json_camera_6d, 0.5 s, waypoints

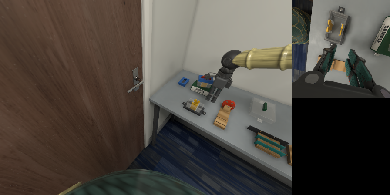R 396 -5 689, -1 73 68, 63 -52 57, 36. Camera 584, 0 -73 -68
{"arm": {"position": [0.396, -0.005, 0.689], "rotation": [-0.774, -0.438, 0.457, 0.633, -0.524, 0.570], "gripper": 0.036}}

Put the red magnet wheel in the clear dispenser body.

{"arm": {"position": [0.531, 0.000, 0.697], "rotation": [-0.780, -0.429, 0.456, 0.626, -0.532, 0.570], "gripper": 0.036}}
